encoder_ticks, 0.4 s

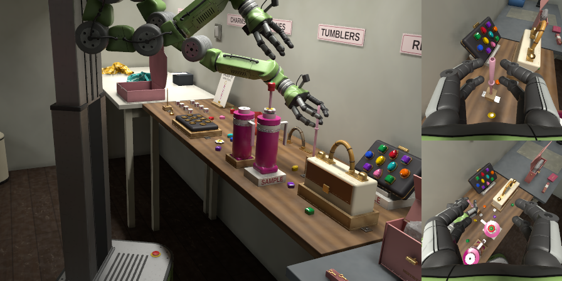R joints -9 -20 96 53 125 107 -102, 617 -198 441, 66 -24 -71, -34 -94 0, 82, tips 19 -49 147, 18 49 147, -18 49 147, -18 -49 147. L joints -20 35 16 34 45 -36 57, 767 -129 210, 66 -56 -50, -64 -76 0, 28, tips 18 22 147, 18 -22 147, -18 -22 147, -18 22 147. Torso joints 831. Base. Camera 524 -1564 593, -8 94 -32, 99 9 3
1941,1818,3146,2654,3476,3271,888,82,19,-49,147,18,49,147,-18,49,147,-18,-49,147,1823,2445,2225,2440,2557,1636,2700,28,18,22,147,18,-22,147,-18,-22,147,-18,22,147,831,0,0,2048

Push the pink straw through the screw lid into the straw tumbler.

1942,1819,3145,2654,3476,3270,888,82,19,-50,147,18,49,147,-18,49,147,-18,-50,147,1823,2447,2224,2439,2557,1637,2699,21,18,18,147,18,-18,147,-18,-18,147,-18,18,147,831,0,0,2048
